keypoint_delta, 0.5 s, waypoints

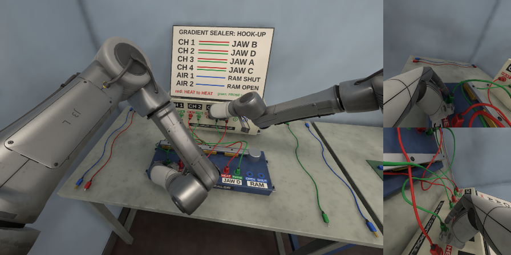R 121 479 605, 10 77 63, -99 0 15, 12, tips 15 31 134, 16 69 135, 7 48 69, -11 45 63. L -92 522 373, 11 64 76, 99 0 -15, 12, tips 16 -32 133, 16 -72 135, 7 -48 70, -11 -45 64. Base. Head 0 41. Camera 583, 0 66 75, 100 0 0

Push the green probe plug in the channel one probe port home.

R559433447489505498480500498t499498500i499503500m499499511r500498508 L506394523496504498487501498t500503501i500499501m500501507r501502507 B500500500
